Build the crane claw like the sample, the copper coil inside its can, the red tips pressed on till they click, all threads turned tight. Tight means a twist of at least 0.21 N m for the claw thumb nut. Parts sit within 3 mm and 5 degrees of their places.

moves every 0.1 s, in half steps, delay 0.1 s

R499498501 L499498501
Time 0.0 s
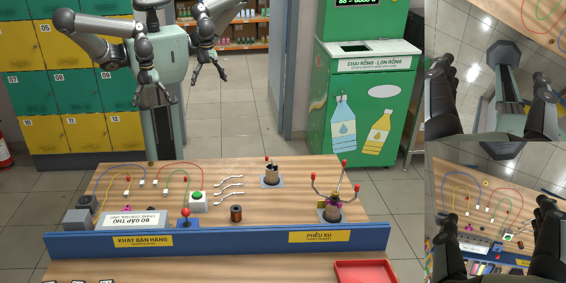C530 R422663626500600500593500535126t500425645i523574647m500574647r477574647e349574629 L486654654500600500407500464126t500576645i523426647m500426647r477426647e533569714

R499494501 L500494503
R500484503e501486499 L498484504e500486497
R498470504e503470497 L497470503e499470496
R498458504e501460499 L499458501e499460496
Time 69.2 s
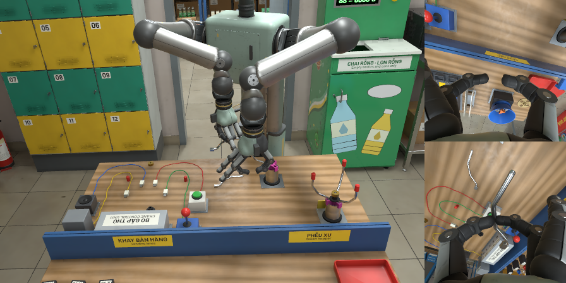C530 R501678557500600500555500416001t500489629i523586641m500508631r477591639e438579583 L521673493500600501599500516019t500519629i523397629m500482630r477398630e586572517

Ri500498501m500480485r500499501
Rt500513491i500498501m500479484r500501499
B496498505
Ri500497502m500478483 B485493519
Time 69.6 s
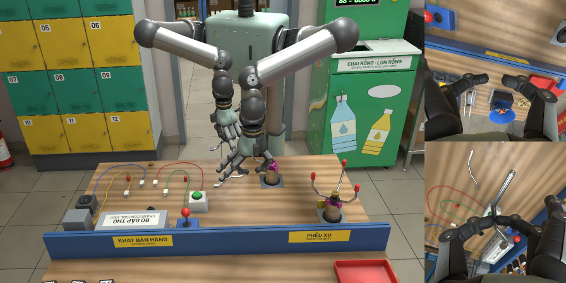C530 R501678557501600500555500416001t500489629i523583642m500508631r477589640e438579583 L521673493500600501599500516019t500519629i523397629m500482630r477398630e587572518

Rt500514490m500477482 B471487537
B461482549
Rt500515489i500497501m500476481r500503498 B460482549
B467485539
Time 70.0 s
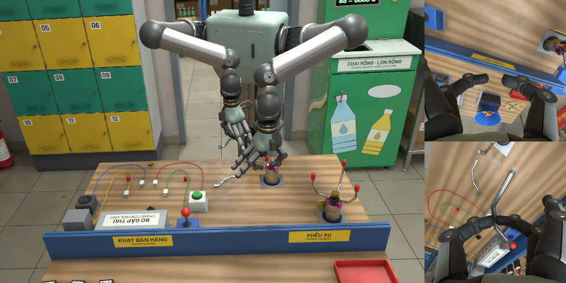C530 R513678568500600501564500423001t500489629i523581644m500508631r477586642e448579587 L540673507500600501596500527019t500519629i523397629m500482630r477398630e605571542

B481492523
hold
L491512478501500499500
hold
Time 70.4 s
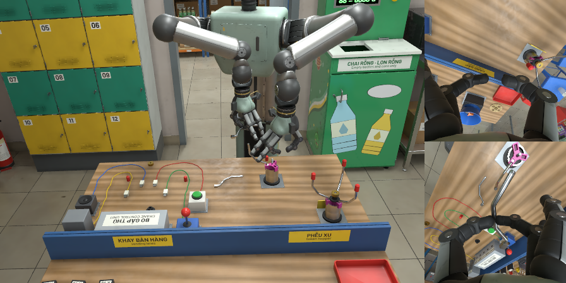C530 R518677577500600499569499427001t500489629i523578645m500508631r477586642e451580589 L549671518499600500595501532019t500519629i523397629m500482630r477398630e608572550

L503498503
hold
hold
hold
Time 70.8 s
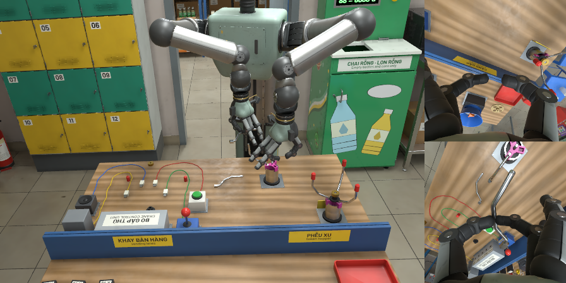C530 R518678574500600500569500427001t500489629i523578644m500508631r477586642e451579588 L549673514499600500595500532019t500519629i523397629m500482630r477398630e609572550

hold
hold
R499500499
R507498507497500494500
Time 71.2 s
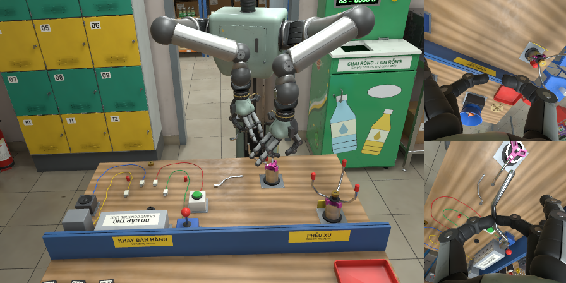C530 R518678574501600500569500427001t500489629i523578644m500508631r477586642e451580588 L548673514500600501595500532019t500519629i523397629m500482630r477398630e608572550

R515498513493500487500
R523506517488500475500
R533516518485502460500
R547530525484506447500
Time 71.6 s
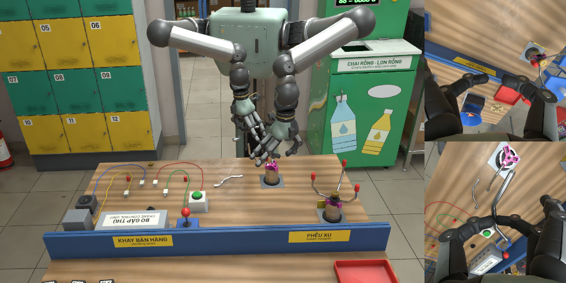C530 R523680576514599494568486428001t500489629i523578644m500508631r477586642e441586590 L549672515499600500595501532019t500519629i523397629m500482630r477398630e609572550

R561538528485510440500e414612528 L496498501
R572542534487514439500e426632538
R580544540488518437500e433660554
R579542541491520437500e443674574
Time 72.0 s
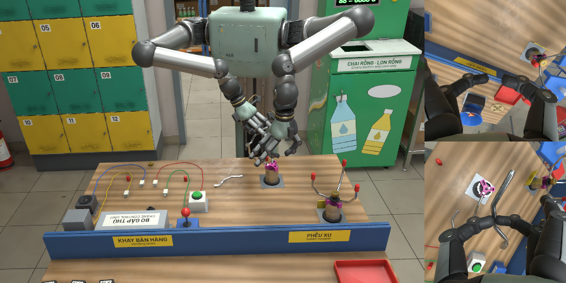C530 R536687580550585483551456427001t500489629i523578644m500508631r477586642e429605595 L548672515499600500595500532019t500519629i523397629m500482630r477398630e608572550

R573540541494522437500e459678597
R563540539494526437500e478676615
R552540536493530439500
R540540531490530442500
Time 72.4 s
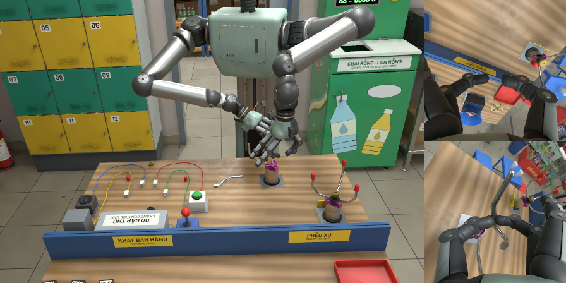C530 R555697589581549467508436424001t500489629i523578644m500508631r477586642e421652621 L548672515499600500595500532019t500519629i523397629m500482630r477398630e609572550

R530538524488530446500
R519540518490524457500
R509538510493516471500e538550550
R503530506495508486500
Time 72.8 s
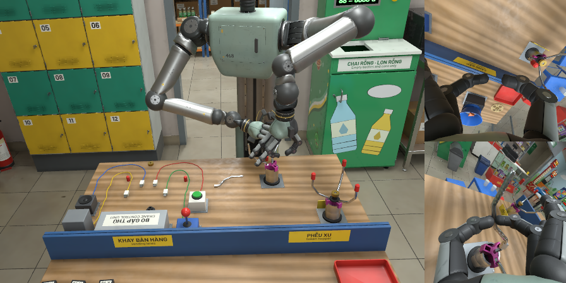C530 R560703593585519450473435429001t500489629i523578644m500508631r477587642e427669638 L548672515499600500595500532019t500519629i523397629m500482630r477398630e609572550

R499522501
R497514500 L499500501
hold
hold
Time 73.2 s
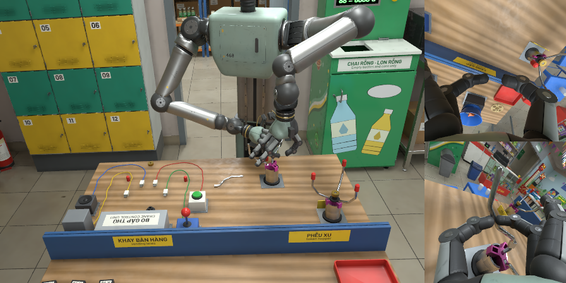C530 R561707594584512447466435432001t500489629i523578644m500508631r477587642e431672641 L548673515499600500595500532019t500519629i523397629m500482630r477398630e608572550

R497502500
R496498498
R497492500
R499486501
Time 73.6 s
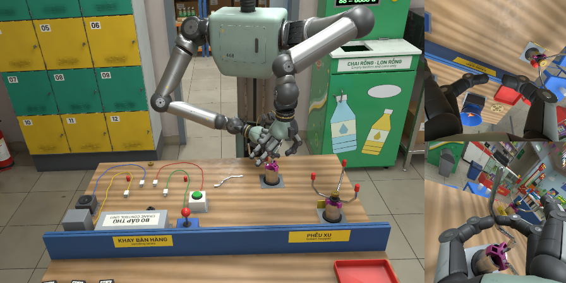C530 R561707593584512447466435432001t500489629i523578644m500508631r477587642e430672641 L548673515499600500595500532019t500519629i523397629m500482630r477398630e608572550

R501484504500498500500
R505486509500496500500
R504492510
R502496509501498499500
